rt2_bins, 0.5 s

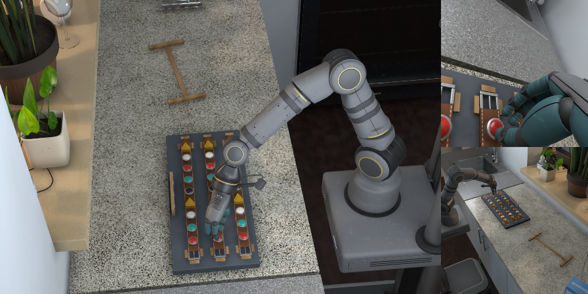R 479 117 61, 0 0 -100, 61 79 0, 12, tips 13 26 104, 20 52 105, 6 50 105. Base. Camera 512 1194 1481, -3 -69 -72, -100 7 -3

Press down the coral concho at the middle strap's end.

0 128 127 113 127 128 127 255 128 133 128 128 123 128 128 124 128 128 128 128
